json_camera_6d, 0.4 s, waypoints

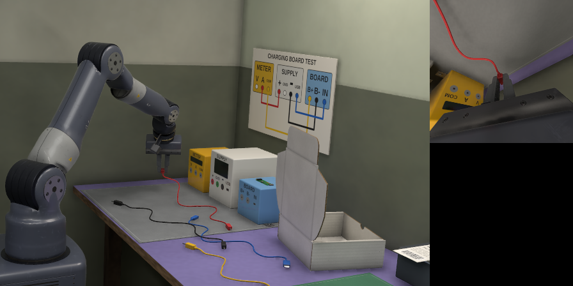R -169 82 2115, -7 81 59, -100 -3 -8, 11. Base. Camera 1369, 6 -98 -19
{"arm": {"position": [-0.169, 0.082, 2.115], "rotation": [0.045, 0.590, -0.806, -0.996, -0.034, -0.080], "gripper": 0.011}, "base": [0.000, 0.000, 0.000]}

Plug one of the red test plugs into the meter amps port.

{"arm": {"position": [-0.144, 0.067, 2.104], "rotation": [-0.392, 0.550, -0.738, -0.911, -0.121, 0.393], "gripper": 0.000}, "base": [0.000, 0.000, 0.000]}
